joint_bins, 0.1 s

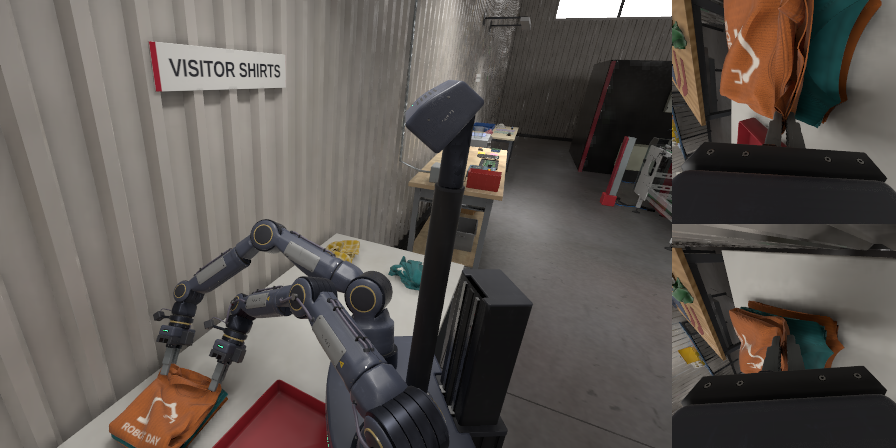R joints 25 65 13 61 14 53 -10, 627 -212 78, 16 65 -74, -28 -69 -67, 8. L joints -63 97 -32 45 -16 77 37, 479 -152 78, 32 59 -74, -27 -69 -67, 6. Torso joints 591. Base. Camera 228 610 889, -8 -92 -39, -100 7 4

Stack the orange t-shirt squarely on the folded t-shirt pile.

129 128 128 128 128 128 127 11 128 129 128 126 128 129 128 8 128 128 128 128
